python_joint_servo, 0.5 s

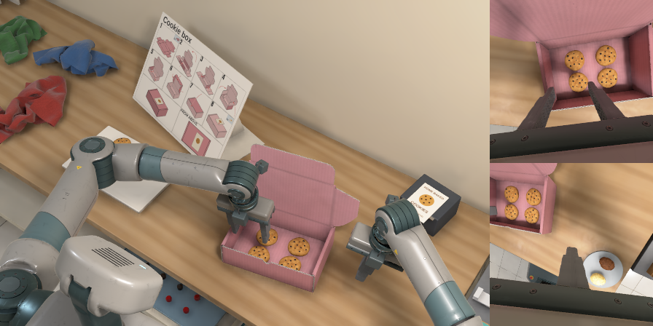R joints 69 51 -60 109 -94 95 -132, 588 -267 168, 6 21 -98, 10 -97 -20, 0. L joints 79 20 -85 101 70 -92 84, 622 35 105, 18 1 -98, 8 -100 0, 70. Torso joints 768. Base. Camera -335 -474 1581, 58 32 -75, 46 -89 -2
right.servo_j([1.199, 0.897, -1.047, 1.901, -1.646, 1.652, -2.297])
right.gripper.move(0.000)
left.servo_j([1.385, 0.357, -1.485, 1.755, 1.218, -1.597, 1.459])
left.gripper.move(0.070)
torso.move(0.768)
base.move(0.000, 0.000, 0.000)

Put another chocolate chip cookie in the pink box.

right.servo_j([1.199, 0.898, -1.047, 1.900, -1.646, 1.652, -2.299])
left.servo_j([1.399, 0.665, -1.441, 1.852, 1.247, -1.580, 1.305])
